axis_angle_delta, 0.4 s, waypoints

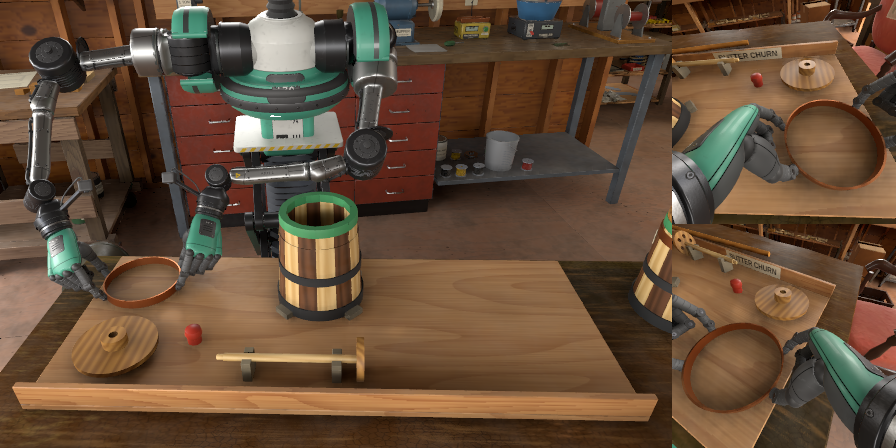R 412 -407 787, -6 48 -87, 100 5 -4, 35, tips 12 10 124, 20 84 125, 6 37 69, -9 34 64, -20 35 59. L 396 -251 787, 6 -50 -87, -98 -17 3, 36, tips 11 -10 124, 19 -83 125, 5 -37 68, -10 -35 64, -20 -35 58. Base. Camera 1305 -15 1440, -85 9 -52, 11 99 -1

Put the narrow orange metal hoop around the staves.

right position: 0.1 0.8 3.1; rotation: -0.22 -0.83 0.52 1.4; gripper: 2.0; thumb: 0.9 0.3 0.0; index: 0.3 -0.5 0.1; middle: 0.0 0.0 0.0; ring: 0.0 0.0 -0.1; little: 0.1 0.0 0.1
left position: 0.0 -0.3 2.9; rotation: -0.86 0.05 0.51 1.5; gripper: 2.0; thumb: 1.2 -0.5 0.1; index: 0.5 0.1 0.0; middle: 0.0 0.0 0.0; ring: 0.0 0.0 -0.1; little: 0.1 0.0 0.1
base: 0.0 0.0 0.0
